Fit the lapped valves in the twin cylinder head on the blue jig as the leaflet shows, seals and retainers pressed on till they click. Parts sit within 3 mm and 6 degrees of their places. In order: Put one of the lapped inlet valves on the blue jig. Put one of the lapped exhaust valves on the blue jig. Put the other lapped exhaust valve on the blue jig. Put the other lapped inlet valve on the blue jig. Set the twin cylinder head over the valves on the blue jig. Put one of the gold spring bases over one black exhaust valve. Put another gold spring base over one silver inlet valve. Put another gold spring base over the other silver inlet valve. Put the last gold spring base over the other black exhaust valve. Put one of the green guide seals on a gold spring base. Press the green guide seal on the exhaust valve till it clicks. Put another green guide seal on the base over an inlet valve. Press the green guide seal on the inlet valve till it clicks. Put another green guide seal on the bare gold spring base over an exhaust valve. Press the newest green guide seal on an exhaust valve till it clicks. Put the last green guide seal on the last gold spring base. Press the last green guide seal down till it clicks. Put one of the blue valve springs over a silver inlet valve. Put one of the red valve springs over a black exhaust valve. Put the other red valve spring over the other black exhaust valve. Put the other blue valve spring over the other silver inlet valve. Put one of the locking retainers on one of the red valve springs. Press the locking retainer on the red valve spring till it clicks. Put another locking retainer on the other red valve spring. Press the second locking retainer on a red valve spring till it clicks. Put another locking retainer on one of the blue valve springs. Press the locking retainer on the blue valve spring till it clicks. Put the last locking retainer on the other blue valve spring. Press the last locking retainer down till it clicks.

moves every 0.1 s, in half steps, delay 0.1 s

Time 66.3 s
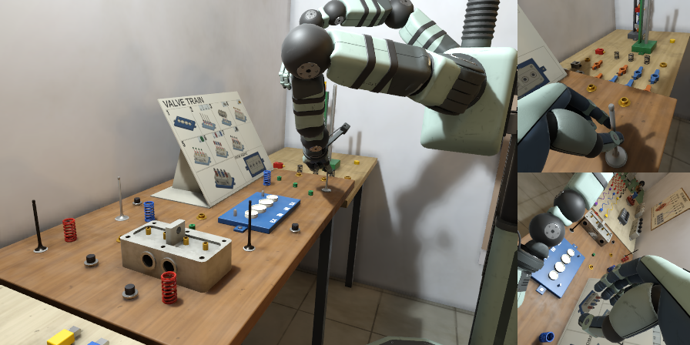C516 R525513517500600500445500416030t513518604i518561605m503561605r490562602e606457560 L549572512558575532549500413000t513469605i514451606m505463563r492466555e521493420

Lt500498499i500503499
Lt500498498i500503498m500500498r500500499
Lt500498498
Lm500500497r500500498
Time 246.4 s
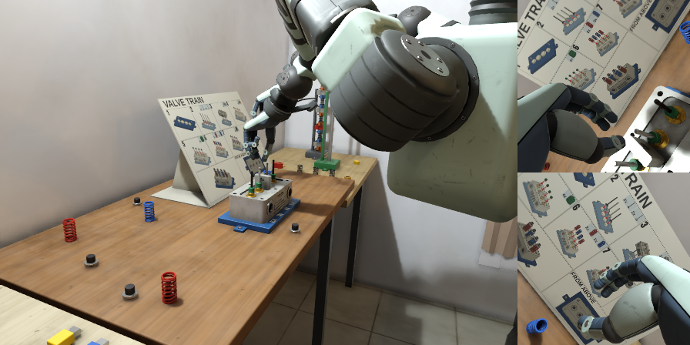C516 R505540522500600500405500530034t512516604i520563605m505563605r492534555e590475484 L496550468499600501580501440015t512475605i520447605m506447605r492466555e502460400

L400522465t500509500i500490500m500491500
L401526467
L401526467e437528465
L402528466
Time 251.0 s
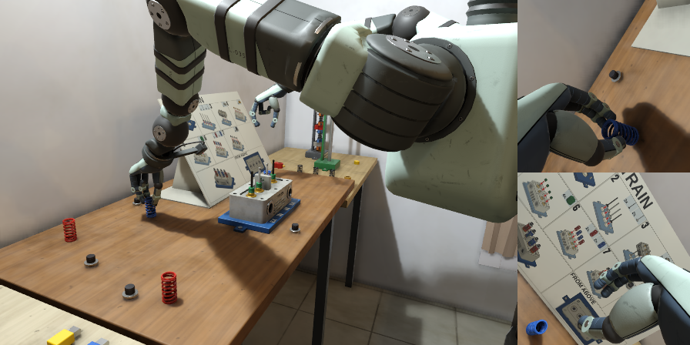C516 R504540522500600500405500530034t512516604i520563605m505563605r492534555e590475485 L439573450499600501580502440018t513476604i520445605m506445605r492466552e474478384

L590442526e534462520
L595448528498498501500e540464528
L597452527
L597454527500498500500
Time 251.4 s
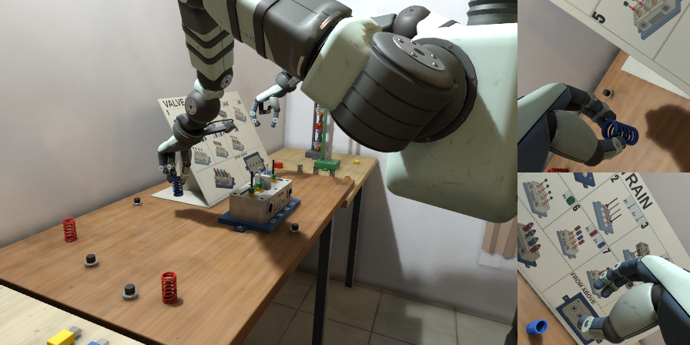C516 R504540522500600500405500530034t512516604i520563605m505563605r492534555e590474485 L456562456499600501581502441018t513476604i520445605m506445605r492466552e481469387

L597456527500498500500
L599456527500498500500
L599458527500498500500
L598460529
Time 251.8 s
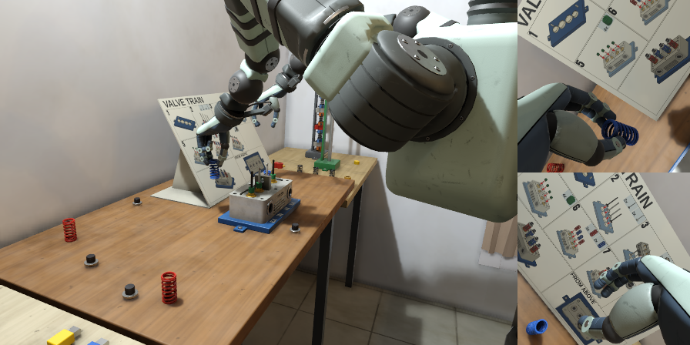C516 R504540522500600500405500530034t512516604i520563605m505563605r492534555e590475485 L476552462499600501581502442018t513476604i520445605m506445605r492466552e493462394

L598462529500498500500i500501500m499502499
L597468527
L581484522499498498500
L558498515
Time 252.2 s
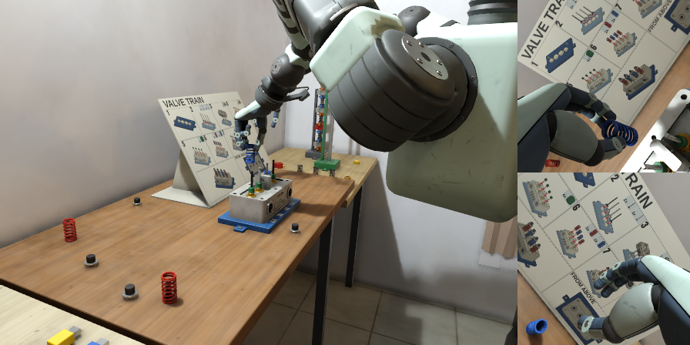C516 R504540522500600500405500530034t512516604i520563605m505563605r492534555e590475485 L498545468499600501582502443018t513476604i520445605m505445605r492466552e507457400

L529502506
hold
hold
hold
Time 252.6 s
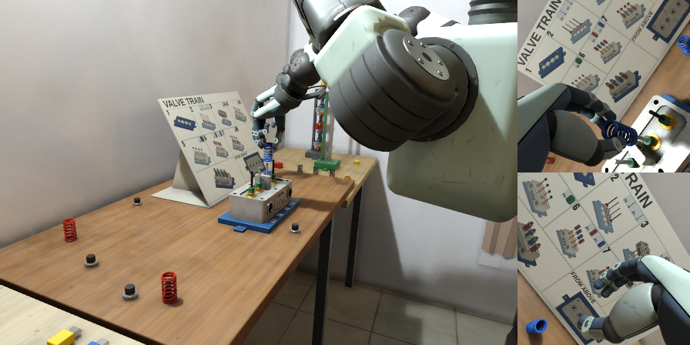C516 R504540522500600500405500530034t512516604i520563605m505563605r492534555e590475485 L506545471499600500583501444018t513476604i520445605m505445605r492466552e512458403

hold
hold
hold
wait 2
L499500498501498502500
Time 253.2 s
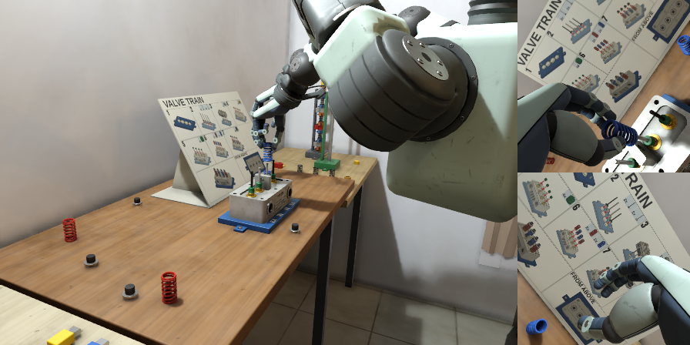C516 R504540522500600500405500530034t512516604i520563605m505563605r492534555e590475485 L505545471499600501583501444018t513476604i520445605m505445605r492466552e512458403

L497502499
L497508499500498500500
L499512498
L499522498
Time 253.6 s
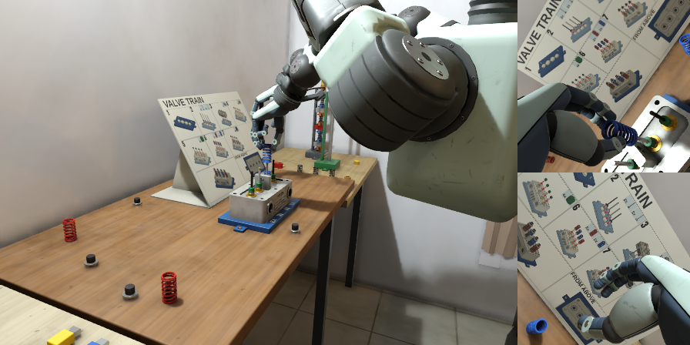C516 R504540522500600500405500530034t512516604i520563605m505563605r492534555e590475485 L505546471499600501583501445018t513476604i520445605m505445605r492466552e512459404

L500532496
L500544496
L501550497
L501548497e490536520
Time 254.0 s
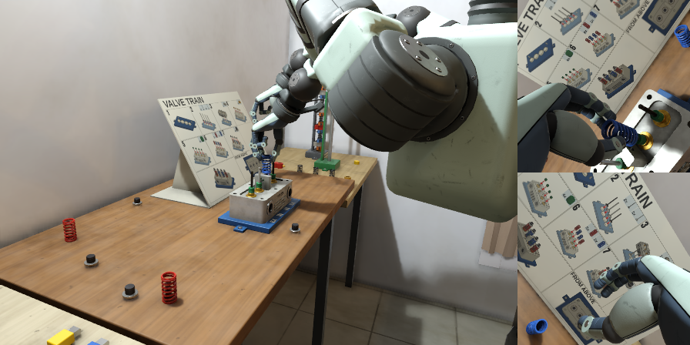C516 R504540522500600500405500530034t512516604i520563605m505563605r492534555e590475485 L505554471499600500583501445018t513476604i520445605m505445605r492466552e512462407

L501538497
L498522496
hold
hold
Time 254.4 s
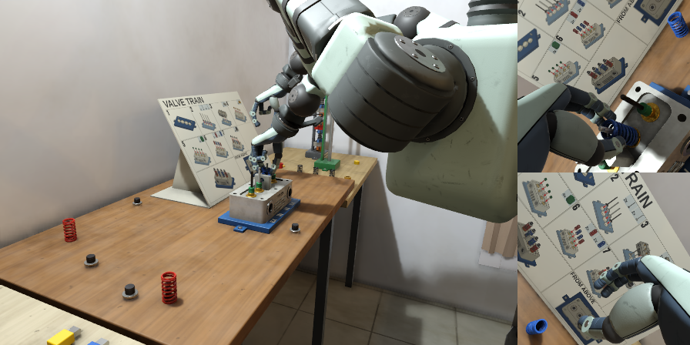C516 R504540522500600500405500530034t512516604i520563605m505563605r492534555e590475484 L505561471499600501583501445018t513476604i520445605m505445605r492466552e511468410

hold
Lt500498500
Lt500499500m500501500
Lt500501500i500499500m500499500
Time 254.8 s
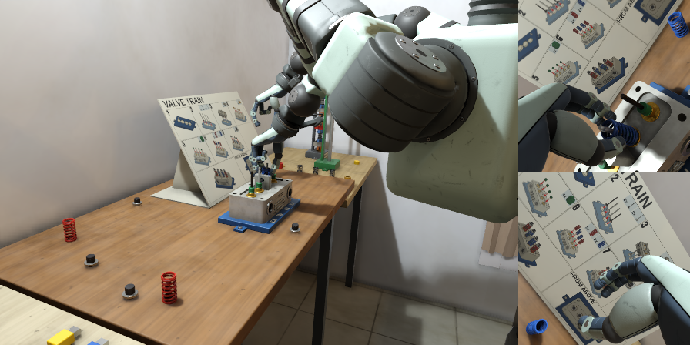C516 R504540522500600500405500530034t512516604i520563605m505563605r492534555e590475484 L505561471499600501583501445018t512476604i520445605m505445605r492466552e511468410

hold
Lt500501500i500498500m500498500
Lt500501500i500498500
Lt500503500i500497500m500497500
hold
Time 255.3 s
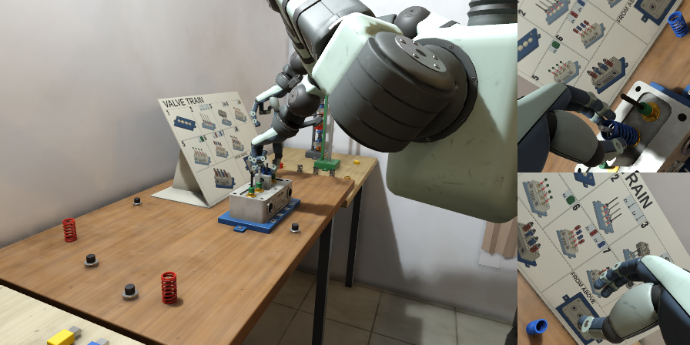C516 R504540522500600500405500530034t512516604i520563605m505563605r492534555e590475484 L505561471499600501583501445022t512478604i520443605m505443605r492466552e511468410

Lt500502500i500498500m500498500r500500501
Lt500501500r500500502
L501494497t500501500i500499500m500499500r500500503
L501470497
L495446494r500500502
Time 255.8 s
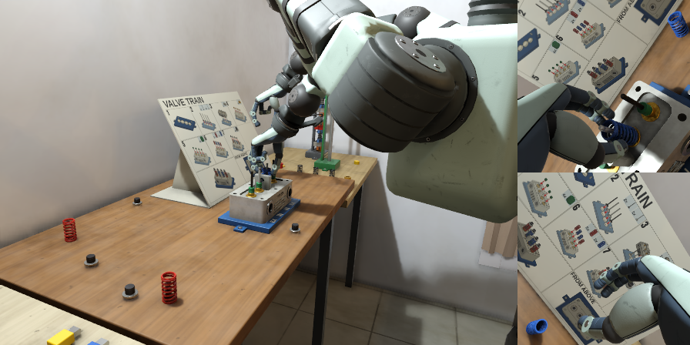C516 R504540522500600500405500530034t512516604i520563605m505563605r492534555e590475484 L505560471499600500583501445027t512480604i520441605m505441605r492466554e511466409

L466446479
L431460462502498499500t500503500i500498500m501498500
L408480450t500504500i500497500m501496500
L401498449500498500500i500497500
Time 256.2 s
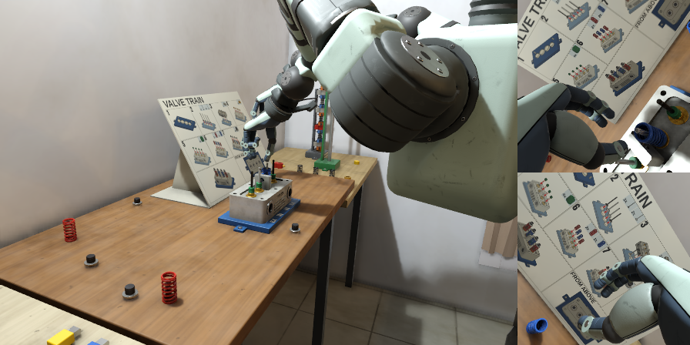C516 R505540522500600500405500530034t512516604i520563605m505563605r492534555e590475484 L498551468499600501584501445028t512481604i520440605m505440605r492466555e506461402

L400508447
L401512449
L403514448500498500500
L403516448
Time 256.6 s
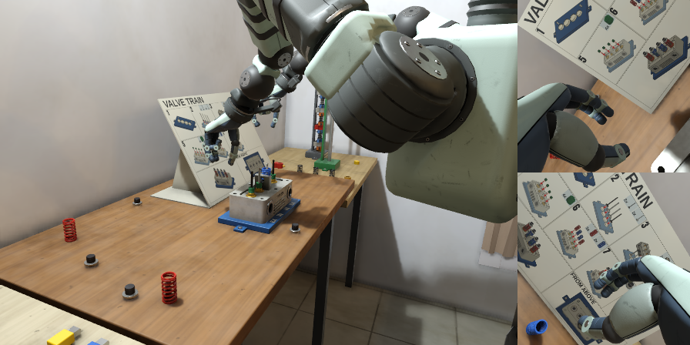C516 R504540522500600500405500530034t512516604i520563605m505563605r492534555e590475485 L476552457499600501584501446034t512484604i520437605m506437605r492466555e493460391

L403518448e442524448
L402520451
L402520451500498500500
L404520450
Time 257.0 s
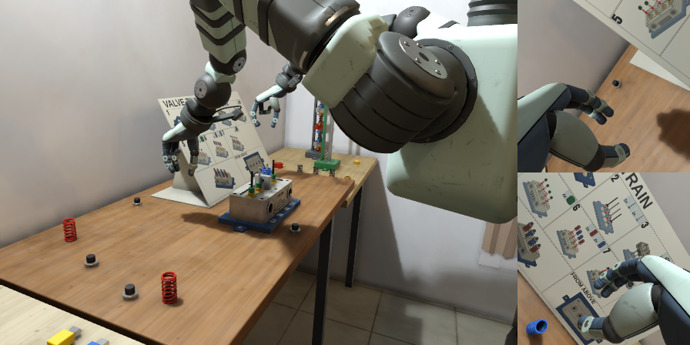C516 R504540522500600500405500530034t512516604i520563605m505563605r492534555e590475484 L455556446499600500585501447035t512484604i520437605m506437605r492466555e481464380

L404520450
L404520450501498502500
L404522450
L404522450502498499500
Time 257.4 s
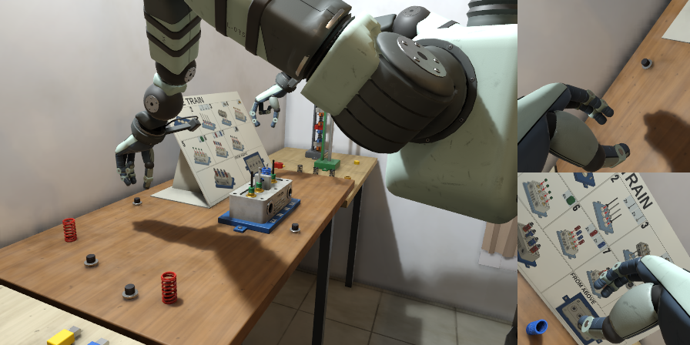C516 R504540522500600500405500530034t512516604i520563605m505563605r492534555e590475484 L434561436499600500585501448035t512484604i520437605m506437605r492466555e473469370

L404522450
L407522453500498500500
L424518461
L444512469
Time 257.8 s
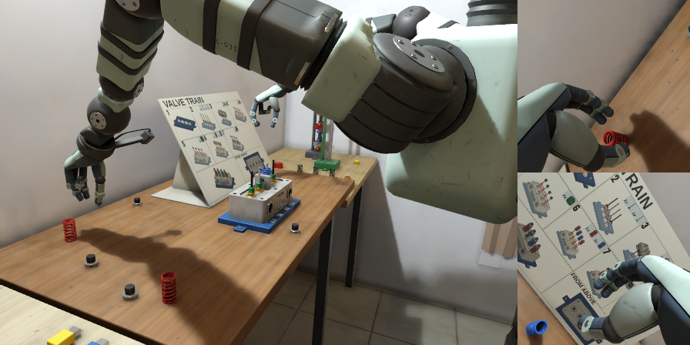C516 R504540522500600500405500530034t512516604i520563605m505563605r492534555e590475484 L410566424499600500586501449035t512484604i520437605m506437605r492466555e467478364

L470506483
hold
hold
hold
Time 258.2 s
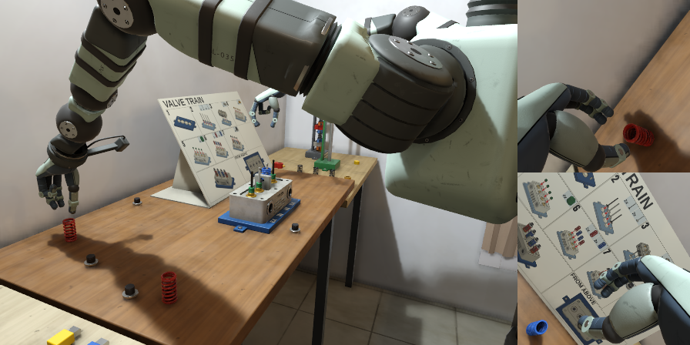C516 R504540522500600500405500530034t512516604i520563605m505563605r492534555e590475484 L404568421499600500586501449035t512484604i520437605m506437605r492466555e466480364

hold
hold
L504498500
L505496502
hold
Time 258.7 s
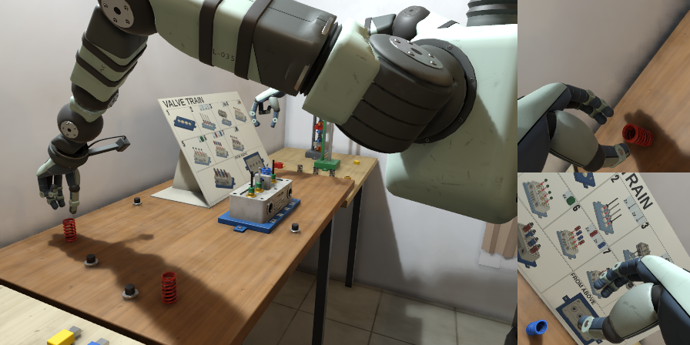C516 R504540522500600500405500530034t512516604i520563605m505563605r492534555e590475484 L405568422499600500586501449035t512484604i520437605m506437605r492466555e466480364

hold
hold
L503520501
L504540503
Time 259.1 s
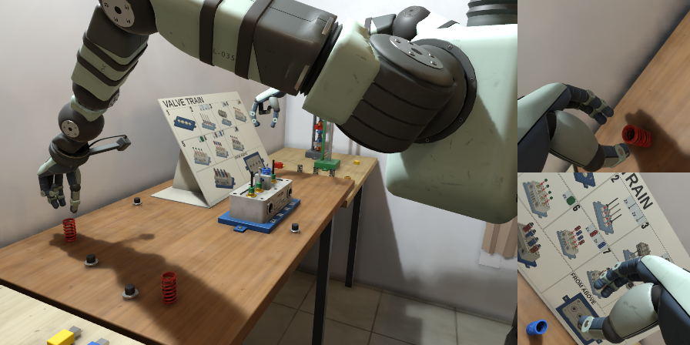C516 R504540522500600500405500530034t512516604i520563605m505563605r492534555e590475484 L405568422499600500586501449035t512484604i520437605m506437605r492466555e466480364

L503544501499500503500
L503534501
L503518501
hold
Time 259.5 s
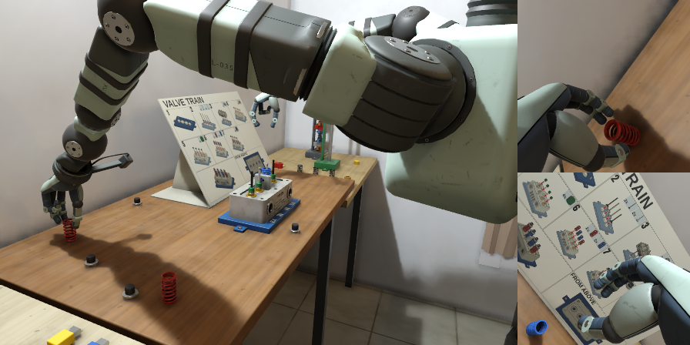C516 R504540522500600500405500530034t512516604i520563605m505563605r492534555e590475484 L405577422498600500586502449035t512484604i520437605m506437605r492466555e465485367

L504496498
Lt501499501i500502500m500501501
Lt501496501i500505500m500504501
Lm500505500
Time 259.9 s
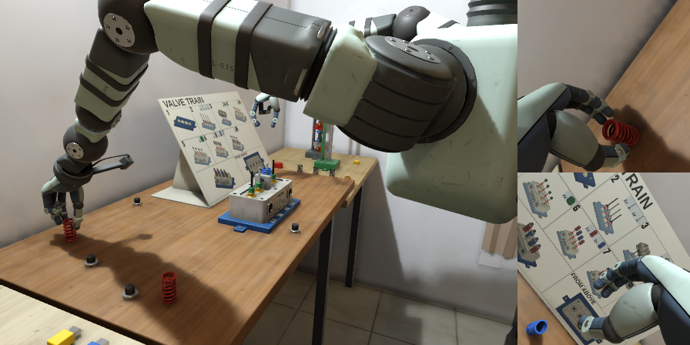C516 R504540522500600500405500530034t512516604i520563605m505563605r492534555e590475484 L405577422498600500586502449032t513483605i520439605m506438606r492466555e465486367

Lt500495500i500505500m500506500
Lt500495500i500504500m500506500
Lt500495499m500503499
Lt500499500m500502500
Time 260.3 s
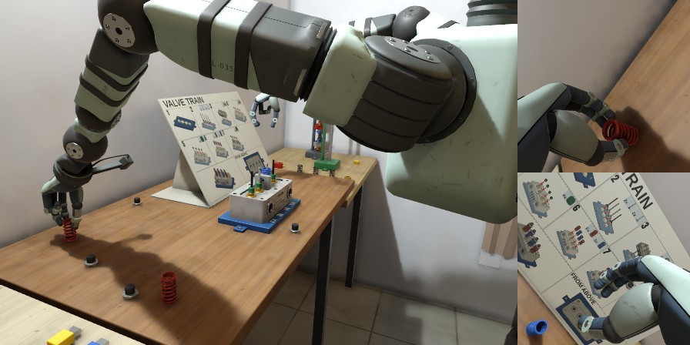C516 R504540522500600500405500530034t512516604i520563605m505563605r492534555e590475484 L405577422498600500586502449022t513478605i520444605m506444606r492466555e465486367

Lt500499500m500501500
Lt500496499i500502499m500503499r500500499
Lt500496499r500500498
Lt500496499i500503499
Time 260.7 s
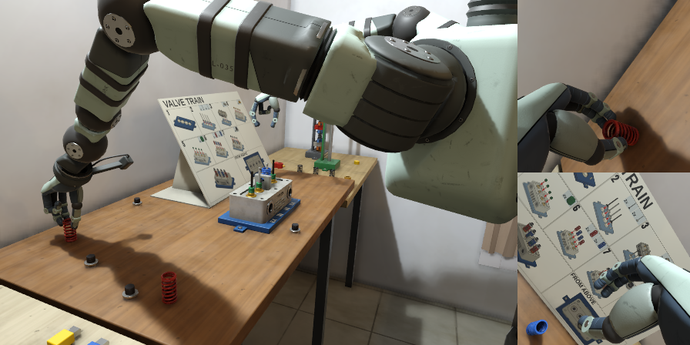C516 R504540522500600500405500530034t512516604i520563605m505563605r492534555e590475484 L405577422498600500586502449019t513477604i520445605m506445605r492466555e465486367

Li500502500r500500498
Lr500500498
hold
Lr500500498
